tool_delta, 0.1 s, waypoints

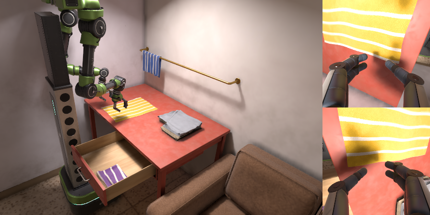R -283 864 1573, 26 94 22, 72 -34 61, 40, tips 0 -29 145, 12 28 146, -12 28 146. L -438 864 1757, 27 94 22, -72 35 -60, 40, tips 0 29 145, 12 -28 147, -12 -28 147. Base. Camera 1747, 2 47 88, 100 -4 0

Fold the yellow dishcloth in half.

R500505502500500500499t500500500i500500500m500500500 L499495502500500500501t500500500i500500500m500500500 B500501500
